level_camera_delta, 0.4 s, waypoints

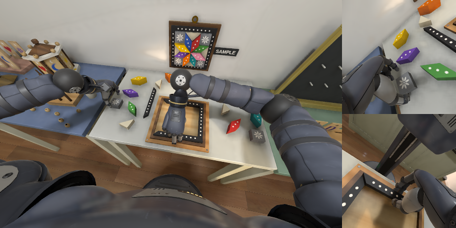R 28 455 202, 0 100 -3, -20 -3 -98, 14, tips 15 29 124, 24 58 126, 7 59 125, -10 43 56, -22 42 51. L -278 443 392, 0 100 0, -19 0 -98, 45, tips 15 -6 124, 15 -88 126, 6 -44 74, -10 -40 66, -21 -39 60. Base. Camera 491, 0 83 56, 100 0 0

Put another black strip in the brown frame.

R500506501500500500486t501513496i499493497m499494498r500500500l501500500 L500500500500500500499t500500500i500501500m500500500r500499499l500500500 B500500500
